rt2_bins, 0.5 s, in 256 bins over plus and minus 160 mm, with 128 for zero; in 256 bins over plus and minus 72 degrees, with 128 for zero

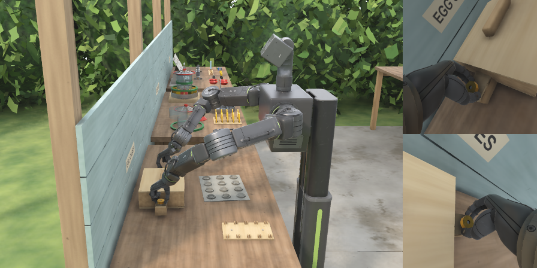R 565 -215 63, 0 0 -100, 86 -50 0, 27, tips 10 19 104, 20 59 105, 5 59 105, -8 34 53, -18 33 48. L 560 118 61, -2 1 -100, -88 48 2, 26, tips 16 -20 104, 20 -58 104, 5 -59 104, -8 -33 54, -18 -33 49. Base. Camera 437 1704 882, -3 -95 -32, -100 3 0

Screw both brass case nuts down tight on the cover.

0 127 127 128 128 128 208 179 129 127 128 128 125 128 128 126 128 128 128 130 128 128 130 128 128 128 128 127 208 179 125 127 128 128 125 129 128 130 129 128 128 130 128 128 129 128 128 128
